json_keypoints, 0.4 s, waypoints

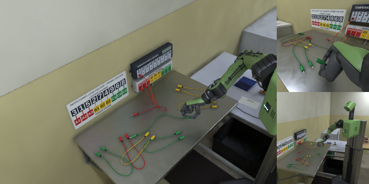R 380 -259 67, 35 41 -85, 84 -54 9, 0, tips 18 36 105, 19 57 108, 7 45 63, -10 44 56. Base. Camera 651 602 1030, -2 -76 -65, -99 9 -8
{"arm": {"points": [338.3, -307.8, 168.9, 371.3, -253.8, 66.5, 388.2, -264.7, 68.2], "thumb": [17.6, 35.9, 105.1], "index": [18.6, 57.3, 107.8], "middle": [6.7, 44.7, 63.2], "ring": [-9.9, 43.5, 55.8]}, "base": [0.0, 0.0, 0.000]}

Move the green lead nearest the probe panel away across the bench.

{"arm": {"points": [308.5, -304.5, 124.4, 336.4, -255.4, 18.1, 352.0, -268.0, 18.2], "thumb": [20.6, 56.8, 92.2], "index": [23.5, 35.8, 92.2], "middle": [6.6, 44.7, 63.1], "ring": [-9.9, 43.6, 55.8]}, "base": [-0.1, 0.0, 0.000]}
